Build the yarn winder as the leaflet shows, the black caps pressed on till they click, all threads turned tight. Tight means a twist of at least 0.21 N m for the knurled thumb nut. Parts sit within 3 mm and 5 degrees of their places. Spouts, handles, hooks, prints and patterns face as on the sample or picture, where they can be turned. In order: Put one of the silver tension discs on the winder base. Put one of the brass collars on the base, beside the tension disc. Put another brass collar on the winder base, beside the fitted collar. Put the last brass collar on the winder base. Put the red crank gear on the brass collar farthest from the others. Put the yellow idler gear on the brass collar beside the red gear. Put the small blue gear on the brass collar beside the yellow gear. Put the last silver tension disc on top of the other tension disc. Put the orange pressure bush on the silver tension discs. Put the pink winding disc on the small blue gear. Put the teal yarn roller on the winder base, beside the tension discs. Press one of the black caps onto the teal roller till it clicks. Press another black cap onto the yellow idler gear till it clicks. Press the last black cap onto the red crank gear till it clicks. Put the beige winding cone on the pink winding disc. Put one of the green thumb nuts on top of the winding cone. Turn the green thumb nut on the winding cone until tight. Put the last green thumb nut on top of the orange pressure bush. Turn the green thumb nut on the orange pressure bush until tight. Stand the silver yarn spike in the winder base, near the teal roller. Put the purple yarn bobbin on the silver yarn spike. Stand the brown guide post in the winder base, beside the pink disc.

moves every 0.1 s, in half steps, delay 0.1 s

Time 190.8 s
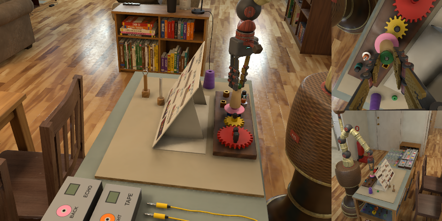C533 R571643522500600500406500467026e641497514

R504498498500598500500
R504498498500578500500
R504498498500566500500
R504498498498564499500
R503498499498564499500
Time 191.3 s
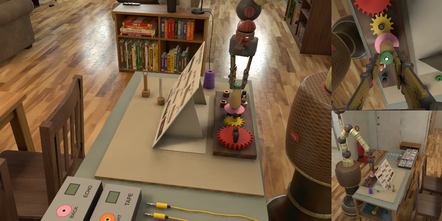C533 R571644522500600500411500546026e641497513

R503498499500564500500
R501498498500566500500
R501498498500566500500
R503498499500566500500
R503498499500562500500
